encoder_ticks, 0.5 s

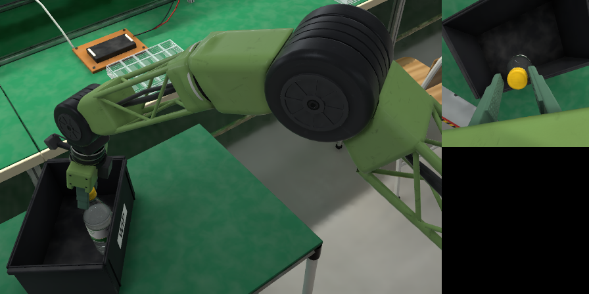R joints -15 46 75 9 45 156, 1029 281 982, 21 16 -96, 56 -83 -2, 45. Torso joints 591. Base. Camera 372 537 1734, 49 -51 -70, -76 -65 -6
1881,2575,2900,2146,2558,3818,45,591,0,0,2048

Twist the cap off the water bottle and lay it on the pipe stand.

1866,2624,2768,2049,2796,3951,45,591,0,0,2048
